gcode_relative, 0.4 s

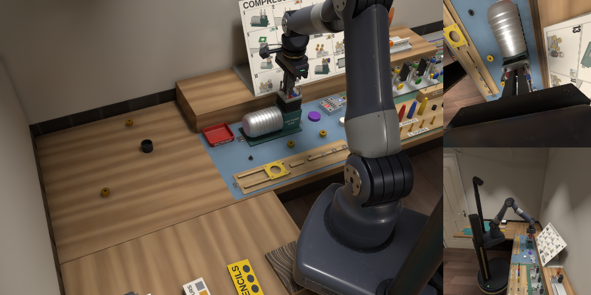R 381 -358 153, 0 0 -100, 77 -63 0, 6. Base. Camera 79 685 964, 32 -63 -71, -89 -46 1

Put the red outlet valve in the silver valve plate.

G91 G1 X-0.2 Y-0.8 Z0.3 A0.0 B0.0 C-0.5 S16.3
